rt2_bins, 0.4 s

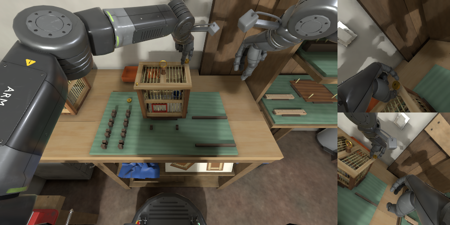R 460 -231 1128, 0 0 -100, 100 0 0, 30, tips 15 24 125, 24 69 125, 6 69 125, -10 40 66, -21 39 60. L 644 -77 1057, 4 -3 -100, -96 26 -5, 10, tips 3 -29 124, 27 -64 126, 7 -44 69, -10 -42 61, -22 -40 56. Base. Head 0 50. Camera 83 -2 1396, 62 0 -79, 0 -100 0

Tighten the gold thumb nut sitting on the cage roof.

0 128 128 128 128 128 128 175 128 128 128 128 128 128 128 128 128 128 128 128 128 128 128 128 128 128 128 128 128 247 134 119 127 123 137 127 128 128 128 128 128 128 128 128 128 128 128 128 128 128
